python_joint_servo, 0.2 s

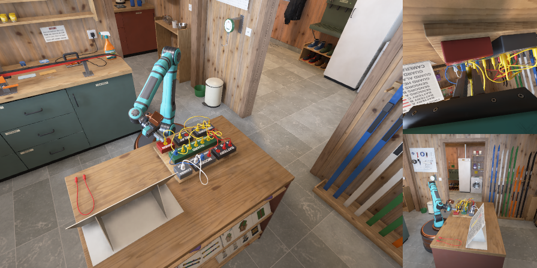R joints 32 -22 136 76 70 -109, 499 -38 87, 67 65 -36, -69 72 0, 12. Base. Camera 1442 -66 979, -71 20 -67, 23 97 4
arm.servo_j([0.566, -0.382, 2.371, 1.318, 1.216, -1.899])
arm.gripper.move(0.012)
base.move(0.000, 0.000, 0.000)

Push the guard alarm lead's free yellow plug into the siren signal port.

arm.servo_j([0.562, -0.378, 2.382, 1.316, 1.205, -1.909])
arm.gripper.move(0.000)
